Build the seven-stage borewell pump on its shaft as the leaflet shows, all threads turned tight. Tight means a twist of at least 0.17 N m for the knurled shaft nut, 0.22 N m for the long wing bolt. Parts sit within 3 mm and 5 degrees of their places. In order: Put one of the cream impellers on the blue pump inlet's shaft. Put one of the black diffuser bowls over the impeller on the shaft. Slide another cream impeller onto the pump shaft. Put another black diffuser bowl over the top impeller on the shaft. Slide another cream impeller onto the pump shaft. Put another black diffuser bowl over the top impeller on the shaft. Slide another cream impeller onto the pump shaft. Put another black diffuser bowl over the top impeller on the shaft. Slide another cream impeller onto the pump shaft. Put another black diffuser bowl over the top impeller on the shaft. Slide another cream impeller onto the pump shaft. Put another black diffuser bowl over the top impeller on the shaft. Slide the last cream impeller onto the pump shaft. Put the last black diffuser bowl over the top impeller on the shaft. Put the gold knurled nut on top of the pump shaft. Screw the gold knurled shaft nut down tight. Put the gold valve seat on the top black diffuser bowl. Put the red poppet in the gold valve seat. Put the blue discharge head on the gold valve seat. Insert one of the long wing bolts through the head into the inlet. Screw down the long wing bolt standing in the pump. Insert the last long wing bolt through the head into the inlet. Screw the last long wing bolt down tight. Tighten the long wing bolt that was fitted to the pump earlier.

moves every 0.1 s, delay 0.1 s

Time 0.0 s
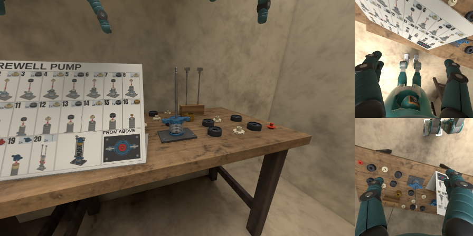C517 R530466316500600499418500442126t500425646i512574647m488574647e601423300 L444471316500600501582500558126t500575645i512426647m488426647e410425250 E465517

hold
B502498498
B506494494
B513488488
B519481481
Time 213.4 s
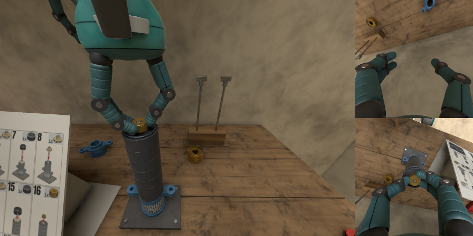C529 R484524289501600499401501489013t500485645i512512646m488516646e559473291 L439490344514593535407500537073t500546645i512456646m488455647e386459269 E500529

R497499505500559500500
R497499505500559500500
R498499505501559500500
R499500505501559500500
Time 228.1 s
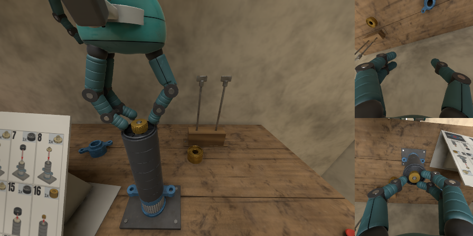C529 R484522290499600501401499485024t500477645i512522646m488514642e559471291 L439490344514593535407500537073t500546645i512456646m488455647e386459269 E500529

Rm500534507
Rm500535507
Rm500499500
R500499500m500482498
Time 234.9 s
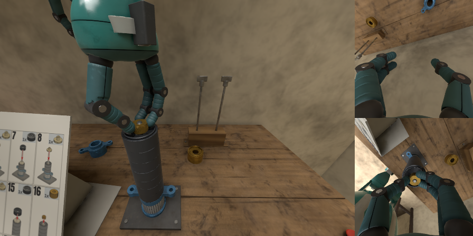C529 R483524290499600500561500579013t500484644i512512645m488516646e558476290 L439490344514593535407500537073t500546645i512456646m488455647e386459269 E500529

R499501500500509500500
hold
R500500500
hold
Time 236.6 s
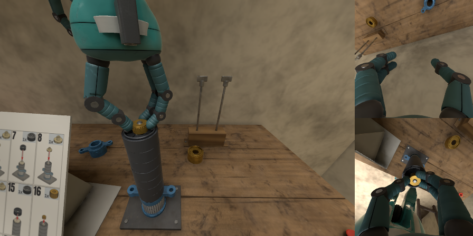C529 R483524290499600501587500550013t500484644i512512645m488516646e558478290 L439491344514593535407500537073t500546645i512456646m488455647e387459268 E500529

R499500500499508500500
R499500500499507500500
R500501499500506500500
R500501499500504500500
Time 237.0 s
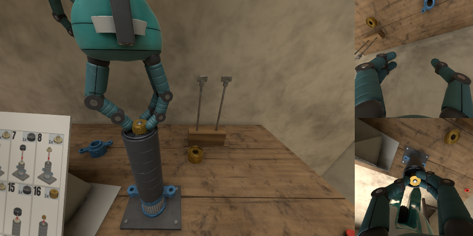C529 R483524290500600500592500540013t500485644i512512645m488517646e557478290 L439491344514593535407500537073t500546645i512456646m488455647e387459268 E500529

R500500499500503501500
R500500499500503501500
R500501499500503500500m500472486
R499501499499503500500
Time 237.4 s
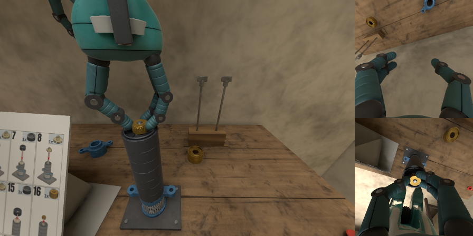C529 R483524290499600501593500537013t500485644i512512645m488517646e558478290 L439491344514593535407500537073t500546645i512456646m488455647e387459268 E500529

hold
hold
Le499496499
R500500499 Le498487497
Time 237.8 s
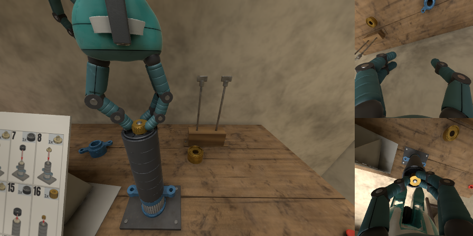C529 R483524290500600500594500535013t500485644i512512645m488517646e557478290 L439491344514593535407500537073t500546645i512456646m488455647e386458268 E500529

Le498481495
Le499480495
Le500480495
Le501481495
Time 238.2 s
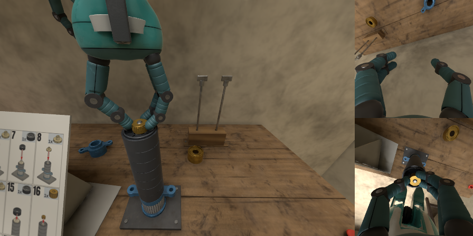C529 R483524290500600500594500535013t500485644i512512645m488517646e558478290 L439490344514593535407500537073t500546645i512456646m488455647e386452267 E500529

R499500499500501500500 Le501481495
Ri500481491 Le502482496
Le503486498
hold
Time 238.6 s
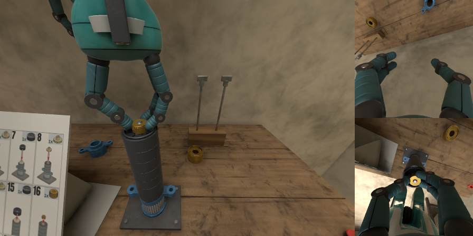C529 R483523290500600500594500535013t500485644i512512645m488517646e557478290 L439490344514593535407500537073t500546645i512456646m488455647e387442264 E500529

hold
hold
hold
Rt500520490i500487495m500480492
R500498499t500505498i500497499m500495499 L502502499
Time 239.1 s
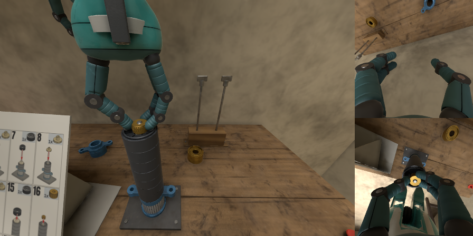C529 R483524290500600500594500535013t500485644i512512645m488517646e557478290 L439490344514593535407500537073t500546645i512456646m488455647e387442264 E500529

Rt500499500i500501500m500501500 L513512497499501501500
R500496499t500498500i500502500m500502500 L525523495498502501500
R500489499t500497500i500503500m500502500 L534531494497503502500
R500482499t500496500i500506499m500503499e501481502 L537534493496503502500e520508519
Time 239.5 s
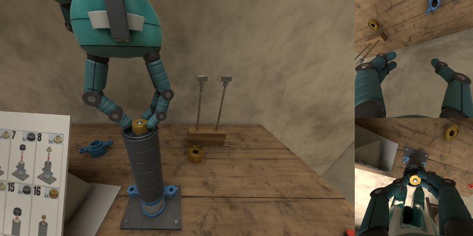C529 R483521290500600500594500534018t500482644i512515646m488520647e557477290 L449499343514594532408500540073t500546645i512456646m488455647e391445269 E500529

R501479500t500496501i500507500e503473502 L538535493496503502500e523508519
R504479500t500496501e506475502 L539535492497503502500e524511520
R518483497500499500500i500504501m500501500e518477501 L539537493497503502500e526514520
R533489495499497499500e532483499 L539537493496503502500
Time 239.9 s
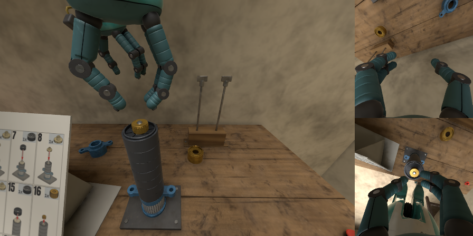C529 R487513289500600500594500535028t500477645i512522646m488522646e561466291 L466515339512596526410499544073t500546645i512456646m488455647e402449278 E500529

R543500494499496499500t500499500e540495495 L539534493497504501500
R547513492498496498500t500499500 L539536492497504501500
R547519492498496497500 L539536493496503502500
R547521493499496497500 L538537493496503502500
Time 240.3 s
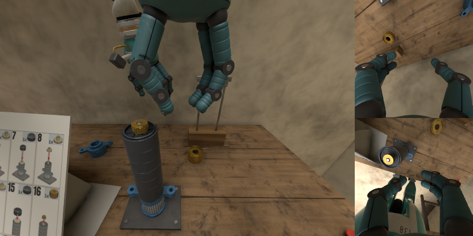C529 R507517286502600498591499540029t500476645i512522646m488522646e580467288 L483531336510597520413499549073t500546645i512456646m488455647e416458286 E500529

R546522493499496498500 L538536493497503502500
R546522492498496498500 L538536493497503502500
R545523492498496497500 L538536493497503502500
R545523493499495497500 L537536493497503501500e542523503
